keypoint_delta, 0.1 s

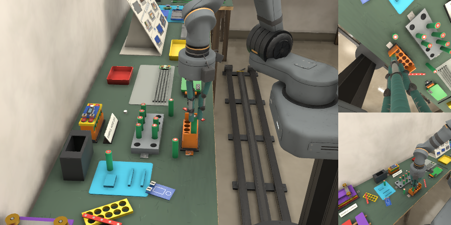R 76 639 990, 0 100 0, -100 0 8, 17. Base. Camera 762, 0 54 84, 100 0 0

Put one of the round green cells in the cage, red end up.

R500515500483500501517500499 B500500500
